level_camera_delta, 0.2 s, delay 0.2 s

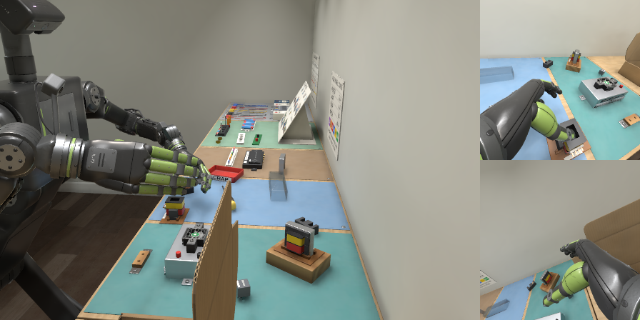R -124 215 603, 52 41 75, 85 -11 -52, 96, tips 15 -12 123, 21 106 124, 4 106 125, -13 107 122, -28 104 102. L -158 459 1063, -7 70 -71, -99 6 16, 82, tips 15 2 124, 24 -95 126, 6 -95 125, -10 -41 64, -22 -40 58. Base. Camera 551, 0 33 94, 100 0 0

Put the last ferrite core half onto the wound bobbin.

R502501499500500500500 L592497465545518475501t500501500i500500500m500500500r500501502l501500501 B500500500
